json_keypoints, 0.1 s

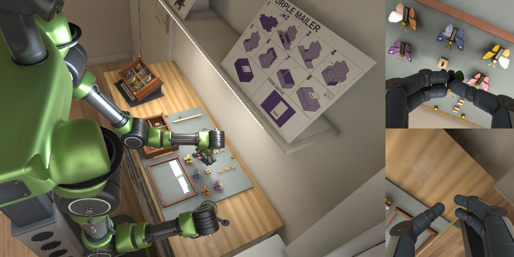R 413 -258 965, 1 0 -100, -70 -71 -1, 14, tips 0 -16 146, 12 15 147, -12 15 147. L 589 49 905, 12 -9 -99, -27 96 -12, 1, tips 0 9 128, 12 -10 131, -12 -10 130. Base. Camera 108 -543 1982, 36 56 -75, 90 -42 11
{"right": {"points": [412.5, -258.3, 1084.5, 425.1, -245.6, 964.7, 401.2, -269.9, 964.4], "thumb": [0.0, -16.4, 145.9], "index": [11.5, 14.8, 146.5], "middle": [-11.5, 14.6, 146.6]}, "left": {"points": [574.5, 59.5, 1023.3, 586.5, 59.3, 903.4, 592.2, 38.9, 905.9], "thumb": [0.0, 8.8, 127.8], "index": [11.5, -9.6, 130.5], "middle": [-11.5, -9.7, 130.1]}, "base": [0.0, 0.0, 0.000]}

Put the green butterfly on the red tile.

{"right": {"points": [412.0, -257.8, 1085.0, 424.6, -245.3, 965.1, 400.9, -269.4, 964.9], "thumb": [0.0, -16.3, 146.0], "index": [11.5, 14.5, 146.5], "middle": [-11.5, 14.0, 146.6]}, "left": {"points": [522.4, 96.4, 1021.8, 557.3, 86.2, 907.0, 567.4, 69.7, 913.3], "thumb": [0.0, 5.8, 126.8], "index": [11.5, -8.4, 129.1], "middle": [-11.5, -6.7, 129.1]}, "base": [0.0, -0.1, 0.000]}
